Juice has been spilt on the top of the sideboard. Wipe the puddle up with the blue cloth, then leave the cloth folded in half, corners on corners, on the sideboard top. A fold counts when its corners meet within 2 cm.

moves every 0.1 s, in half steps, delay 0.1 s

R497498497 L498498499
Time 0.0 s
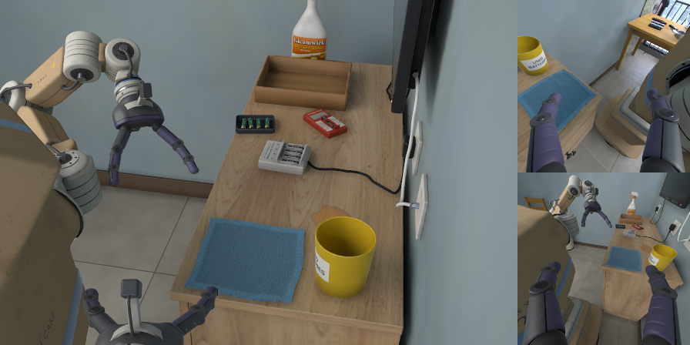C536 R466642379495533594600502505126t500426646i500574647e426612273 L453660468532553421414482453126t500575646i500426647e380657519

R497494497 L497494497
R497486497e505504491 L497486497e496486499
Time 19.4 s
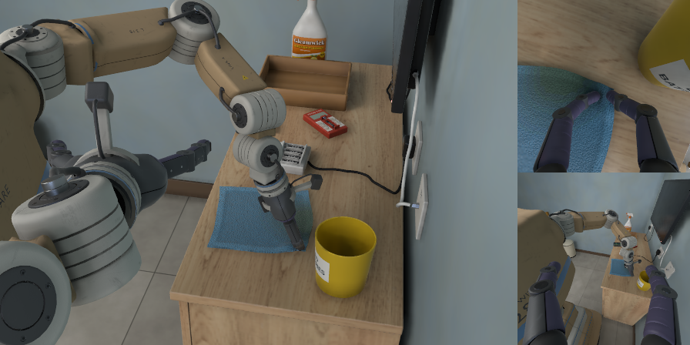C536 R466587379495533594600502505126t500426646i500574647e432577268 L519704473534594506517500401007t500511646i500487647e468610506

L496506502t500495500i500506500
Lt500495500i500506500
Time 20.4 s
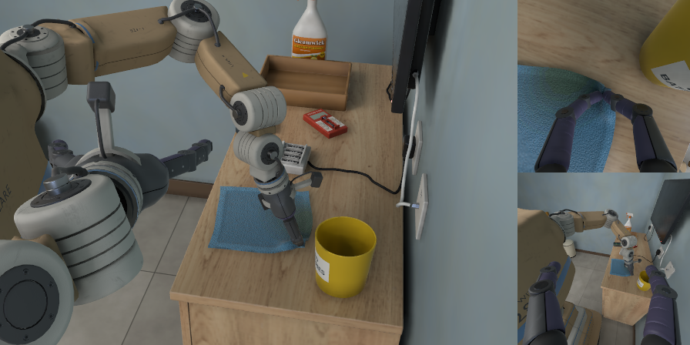C536 R467587379494533594600502505126t500426646i500574647e432577268 L519703474534594506517500401000t500506646i500490647e467609507

L498460540
L499464551501500498500
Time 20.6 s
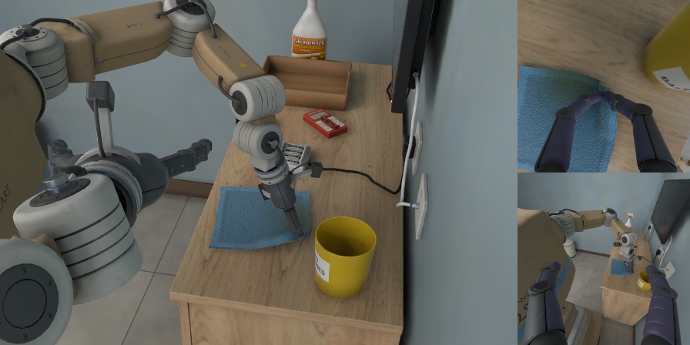C536 R466587379495533594600502505126t500426646i500574647e432577268 L519699477534594506517500401000t500506646i500490647e465607509

L501470561
L502476567
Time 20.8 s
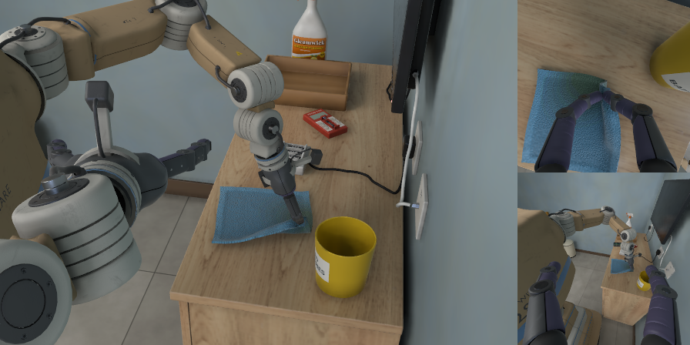C536 R466587379495533594600502505126t500426646i500574647e432577268 L519695483534594506517500401000t500506646i500490647e462606512

L501488568
L501496568501498498500
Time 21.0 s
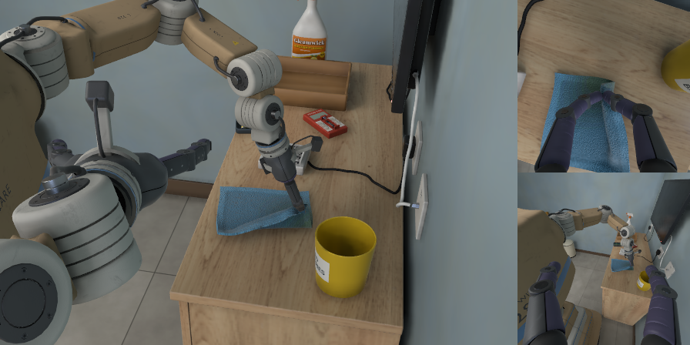C536 R466587379495533594600502505126t500426646i500574647e432577268 L520694490534594506516500401000t500506646i500490647e458605516

L502506564
L501514555501500498500
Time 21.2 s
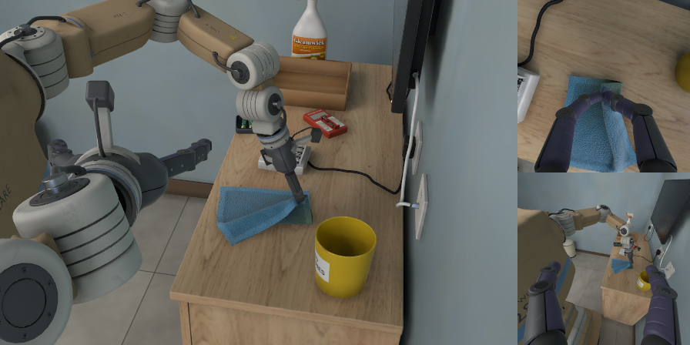C536 R466587379495533594600502505126t500426646i500574647e432577268 L520694498535594506517500401000t500506646i500490647e454605518

L500520544
L500522531
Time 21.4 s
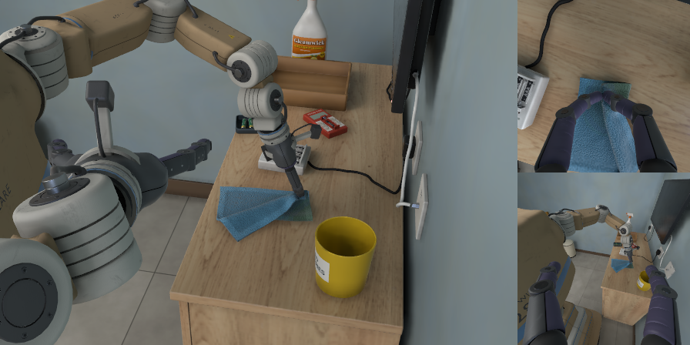C536 R466587379495533594600502505126t500426646i500574647e432577268 L521696504535594506517501401000t500506646i500490647e452605520

L499522517
L499520507
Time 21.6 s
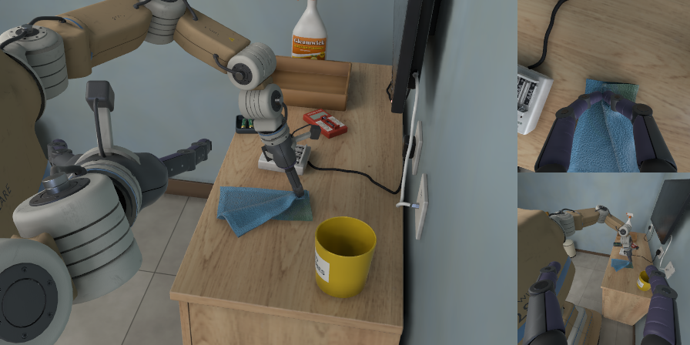C536 R466587379495533594600502505126t500426646i500574647e432577268 L521699507535594507517501401000t500506646i500490647e452606520

L496512502
hold
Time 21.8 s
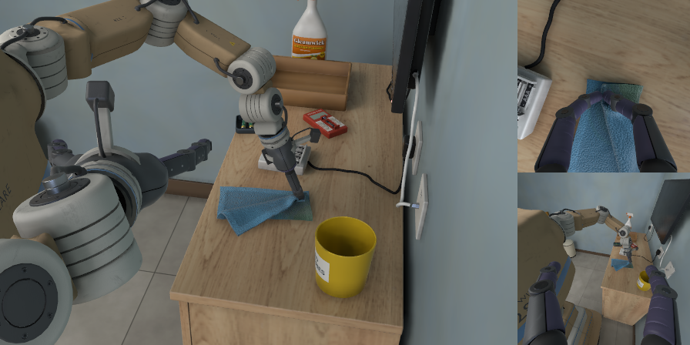C536 R466587379495533594600502505126t500426646i500574647e432577268 L521701507535594507517501401000t500506646i500490647e452607520

hold
L498496499
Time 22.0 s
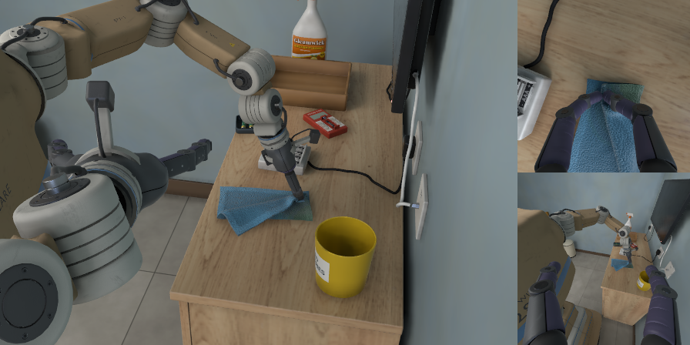C536 R466587379495533594600502505126t500426646i500574647e432577268 L521702507535593507517501401000t500506646i500490647e452607520

Lt500474484i500539474
Lt500482489i500529482
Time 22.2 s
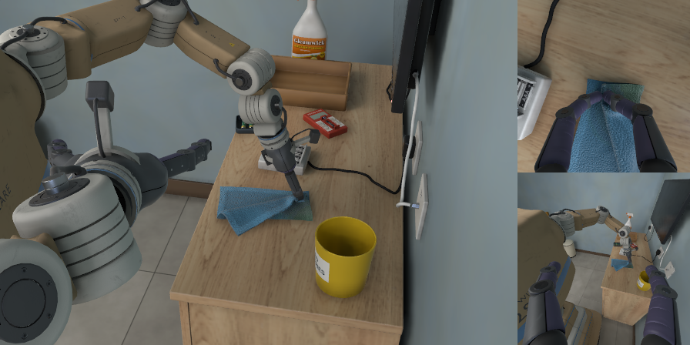C536 R466587379495533594600502505126t500426646i500574647e432577268 L521702507535593507517501401000t500506646i500490647e452607520

Lt500499497i500509495
Lt500511500i500494500
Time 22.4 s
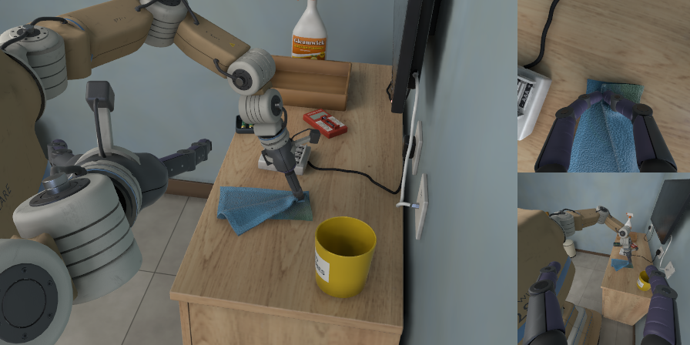C536 R466587379495533594600502505126t500426646i500574647e432577268 L521702507535593507517501401000t500507646i500490646e452607520

Lt500512500i500491500
Lt500512501i500488501
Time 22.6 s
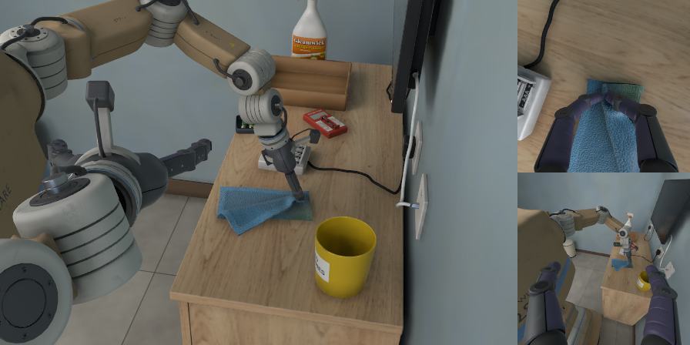C536 R466587379495533594600502505126t500426646i500574647e432577268 L521702507535593507517501401005t500512645i500490646e452607520

Lt500505501i500493501
Li500498500
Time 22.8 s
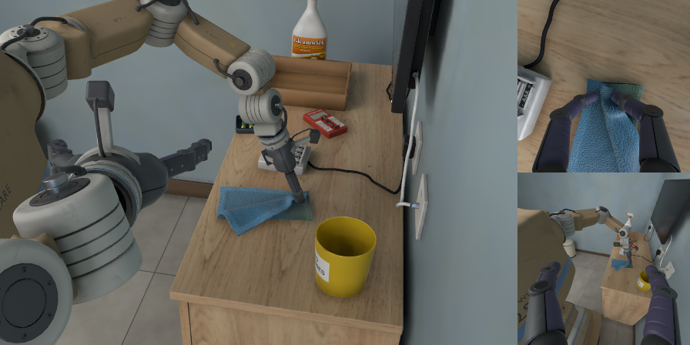C536 R466587379495533594600502505126t500426646i500574647e432577268 L521702507535593507517501401021t500520646i500482646e452607520

L497492497t500499500
L497474497500496500500t500499500i500501500e503488500
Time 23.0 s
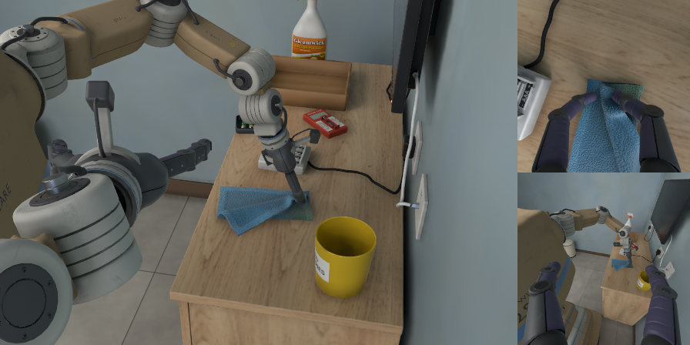C536 R466587379495533594600502505126t500426646i500574647e432577268 L521702507535593507517501401022t500520646i500481647e452607520

L492452494500492500500t500499500e497480503
L471442479499490502500
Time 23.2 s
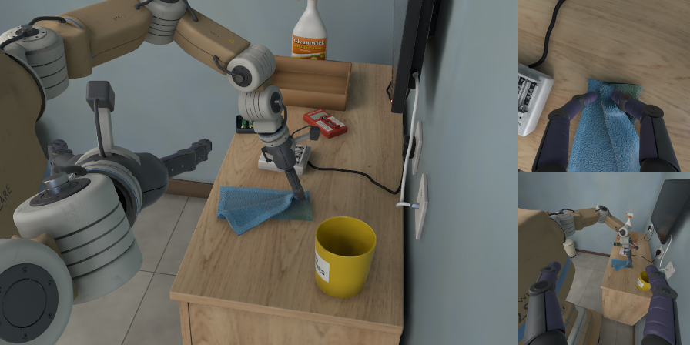C536 R466587379494533594600502505126t500426646i500574647e432577268 L521699507535593507519501402021t500519646i500482646e452606520

L447442464499488502500
L429464454500486503500
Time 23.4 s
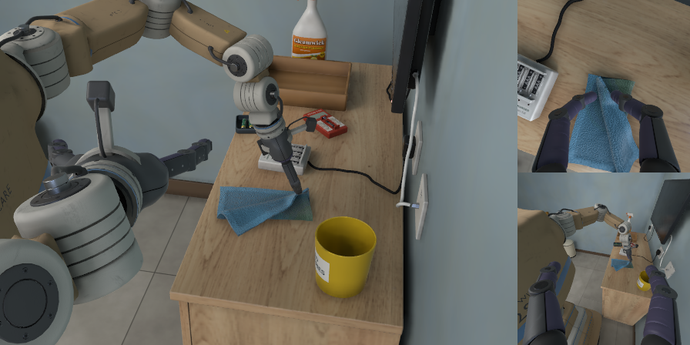C536 R467587379494533594600502505126t500426646i500574647e432577268 L517692504534594508523500403020t500519646i500482647e450604521

L420488446499486504500
L415500442499484504500
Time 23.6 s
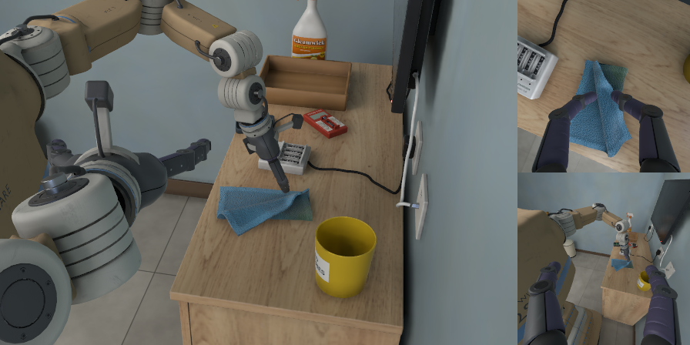C536 R466587379494533594600502505126t500426646i500574647e432577268 L509690500533594510528500404020t500519646i500482647e447603523

L416502441499484504500
L426502449497488503500
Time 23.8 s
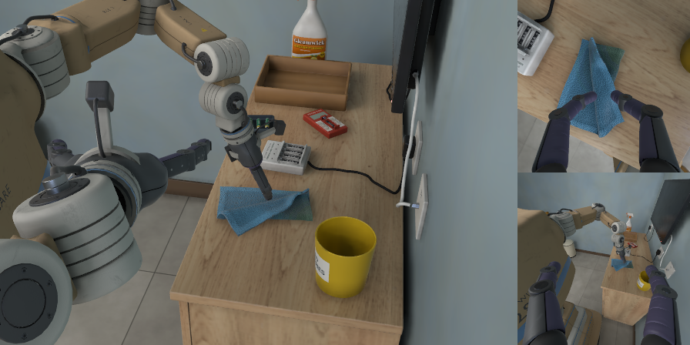C536 R466587379494533594600502505126t500426646i500574647e432577268 L500690494532594511533500406020t500519646i500482647e446603523

L436502458497490503500
L450502466499492504500
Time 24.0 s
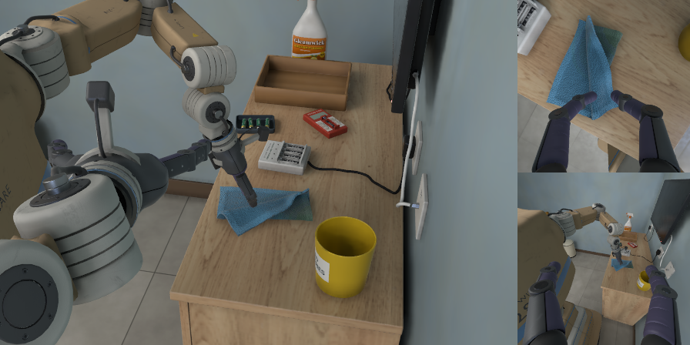C536 R466587379494533594600502505126t500426646i500574647e432577268 L493690489530594512537500407020t500519646i500482647e447604523

L465500476500494503500
L480498486
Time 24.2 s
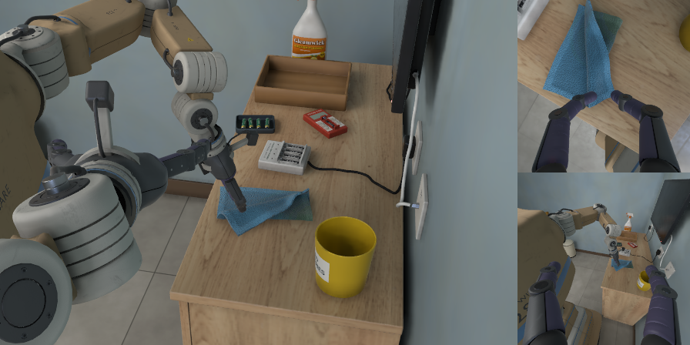C536 R466587379494533594600502505126t500426646i500574647e432577268 L488691486529595513540500408020t500519646i500482647e448604522

hold
L497498497
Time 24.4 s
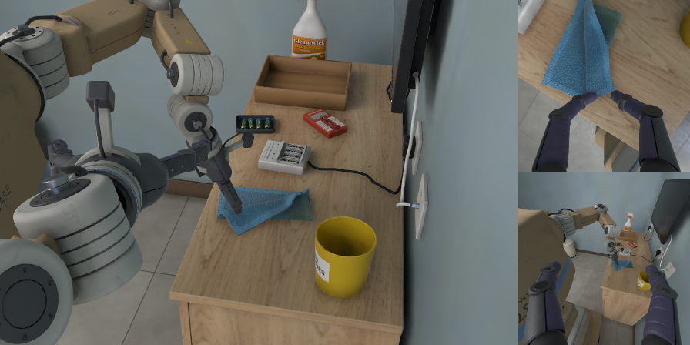C536 R466587379494533594600502505126t500426646i500574647e432577268 L486691485529595513541500409020t500519646i500482647e450604521

hold
L498502499
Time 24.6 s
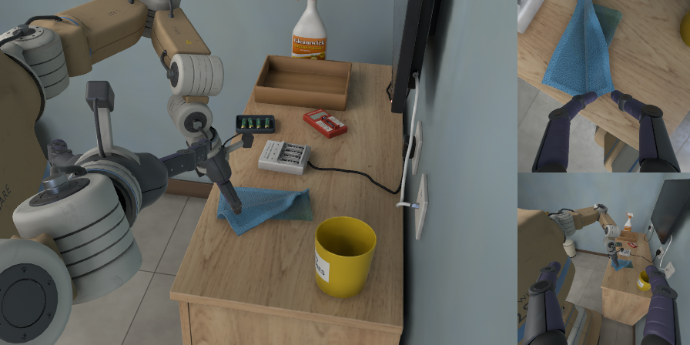C536 R466587379495533594600502505126t500426646i500574647e432577268 L486691485529595513541500409020t500519646i500482647e450604521

L507532498500504500500
L514564499500506500500e514518493
